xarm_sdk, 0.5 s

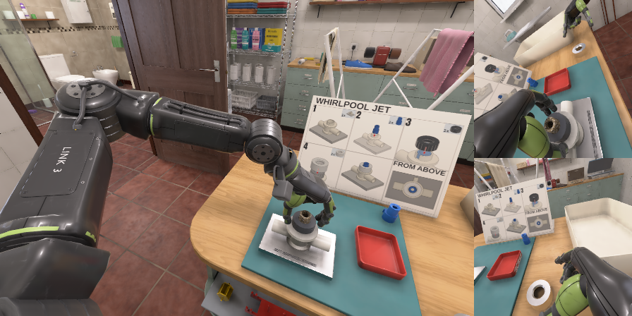R 412 -293 84, 15 73 -67, 98 -19 1, 71, tips 15 -12 123, 15 104 124, 6 43 75, -10 40 66, -22 39 60. L 443 76 108, 1 0 -100, -52 85 0, 57, tips 15 -11 124, 24 -82 126, 6 -82 126, -10 -40 66, -22 -39 60. Base. Camera 96 45 488, 71 43 -56, 52 -85 0
right.set_servo_cartesian([412.0, -292.9, 84.4, 179.0, -48.1, 80.1])
right.set_gripper_position(629)
right.move_thumb(14.7, -12.3, 122.6)
right.move_index(15.4, 104.0, 124.3)
right.move_middle(5.9, 43.5, 74.7)
right.move_ring(-9.8, 40.1, 65.7)
right.move_little(-21.6, 38.6, 59.7)
left.set_servo_cartesian([443.3, 76.1, 108.1, -179.9, 0.3, -148.7])
left.set_gripper_position(501)
left.move_thumb(15.4, -10.7, 124.4)
left.move_index(23.7, -82.3, 125.5)
left.move_middle(6.4, -82.4, 125.5)
left.move_ring(-9.9, -40.2, 65.7)
left.move_little(-21.6, -38.9, 59.6)
base.move(0.0, 0.0, 0.0)

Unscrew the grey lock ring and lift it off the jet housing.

right.set_servo_cartesian([412.4, -292.2, 84.8, 179.0, -48.1, 80.1])
right.set_gripper_position(627)
right.move_thumb(14.7, -12.0, 122.7)
right.move_index(15.7, 105.6, 123.4)
right.move_middle(5.9, 43.5, 74.6)
right.move_ring(-9.8, 40.2, 65.8)
right.move_little(-21.5, 38.6, 59.7)
left.set_servo_cartesian([444.3, 77.4, 107.3, -180.2, 0.1, -199.8])
left.move_thumb(15.1, -10.4, 124.5)
left.move_index(23.5, -82.8, 125.5)
left.move_middle(6.4, -82.9, 125.5)
left.move_ring(-9.9, -40.2, 65.8)
left.move_little(-21.5, -39.0, 59.6)
